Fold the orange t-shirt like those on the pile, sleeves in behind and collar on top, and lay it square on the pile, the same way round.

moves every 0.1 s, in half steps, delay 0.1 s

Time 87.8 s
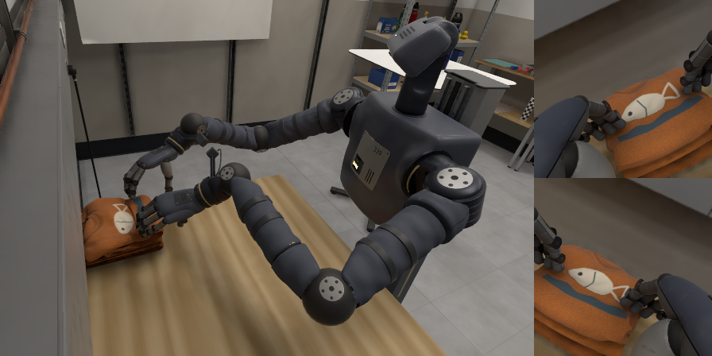C534 R434644429493592461418473450077t515501624i521593626m504593625r488594622l473594607e505640515 L449644402464592516587527541077t515499624i521407625m504407625r487407621l473407608e538624342

R505496502502500495500 L505498502502500495500
hold
hold
hold
R500488500503500497500 L502488499501500497500
R500476500504500494500 L502476499502500495500
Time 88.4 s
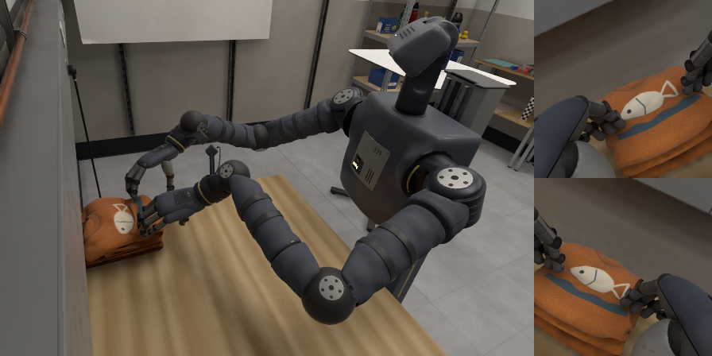C534 R435644429496593462417476450077t515501624i521593626m504593625r488594622l473594607e505639515 L450644402467593517588524542077t515499624i521407625m504407625r487407621l473407608e537624342

R497466499504500492500 L499466498504500494500
R496464500505500492500 L499464498505500492500
R496458500505500492500 L498458494505500490500e489470500
R494456500505500490500 L498456494505500490500e489468500
R492452501507500489500 L497452491507500489500e489466500
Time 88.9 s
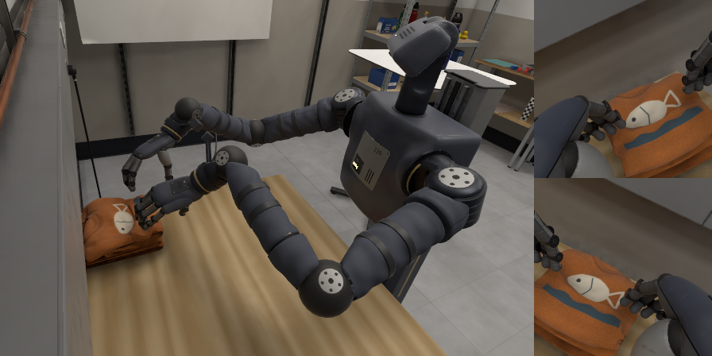C534 R435636429502594466416483449077t515501624i521593626m504593625r488594622l473594607e500633512 L450636402473594520589516542077t515499624i521407625m504407625r487407621l473407608e535618343

R491452503507500489500 L496452489507500489500
R490452502507500489500 L497452486507500489500
R488454502507500489500 L497454486507500489500
R486456503507500489500 L496456484507500489500
R486458503505500490500 L496458484505500490500
